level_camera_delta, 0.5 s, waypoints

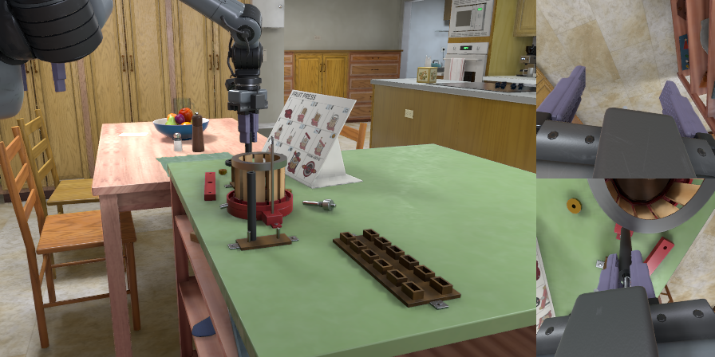R -51 218 1183, 0 100 -1, -71 -1 -70, 16. L -545 82 1132, 0 100 0, 98 0 -20, 94. Base. Camera 380, 0 27 96, 100 0 0

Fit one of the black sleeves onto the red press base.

R500512500500500500514 L500500500 B500500500
